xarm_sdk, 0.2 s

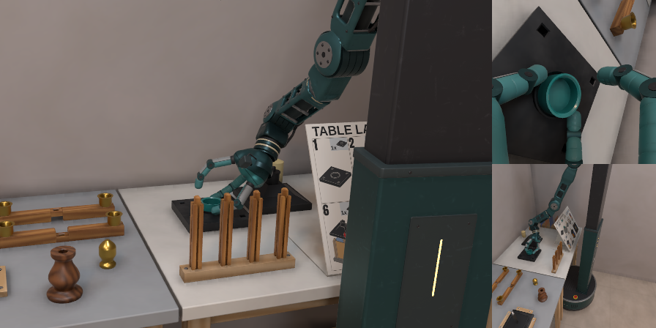R 352 268 813, 10 78 -62, 90 20 39, 64, tips 0 -42 152, 33 19 152, -36 21 152. Base. Camera -1012 539 1350, 92 -24 -31, -23 -97 5
arm.set_servo_cartesian([351.9, 267.5, 813.5, 147.6, -42.7, 125.6])
arm.set_gripper_position(370)
arm.move_thumb(0.0, -41.7, 152.2)
arm.move_index(32.6, 18.8, 151.6)
arm.move_middle(-36.3, 21.0, 152.4)
base.move(0.0, 0.0, 0.0)

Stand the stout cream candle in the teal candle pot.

arm.set_servo_cartesian([352.1, 267.6, 813.3, 147.6, -42.7, 125.6])
arm.set_gripper_position(371)
arm.move_thumb(0.0, -40.4, 152.2)
arm.move_index(34.8, 20.5, 152.1)
arm.move_middle(-35.6, 21.0, 152.4)
